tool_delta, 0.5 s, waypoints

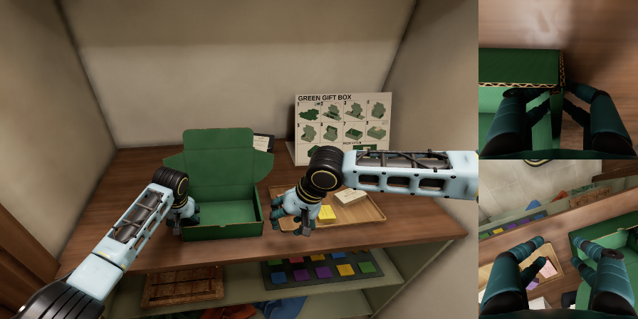R 125 490 360, -19 97 15, -97 -21 15, 40, tips 18 -28 131, 19 28 131, -19 28 131, -19 -28 131. L -173 593 440, -3 98 21, -99 -1 -10, 4, tips 19 9 127, 19 -11 128, -19 -11 128, -19 8 128. Base. Head -13 38. Camera 1444, 0 61 79, 100 0 0

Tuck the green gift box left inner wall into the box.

R500500500500500500499t500500500i500500500m500500500r500501499 L489500502500499499496t500489495i500518491m500523488r500478487 B500500500
